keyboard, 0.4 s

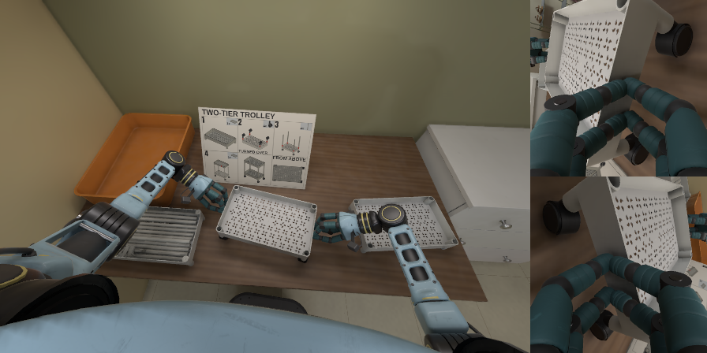R 165 660 236, -84 53 6, -47 -79 40, 0, tips 19 -11 133, 19 -1 127, -19 -2 128, -19 -11 134. L -141 661 324, 74 53 -41, -61 78 -9, 0, tips 19 10 132, 19 0 127, -19 2 127, -19 11 133. Base. Head 8 56. Camera 749, 0 83 56, 100 0 0

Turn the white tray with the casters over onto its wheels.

R> d24 f2 s8 z12 thumb 0 -14 3 index 0 14 2 middle 0 17 3 ring 0 -17 3 L> a2 f2 w1 z12 thumb 0 13 2 index 0 -15 3 middle 0 -15 3 ring 0 16 3
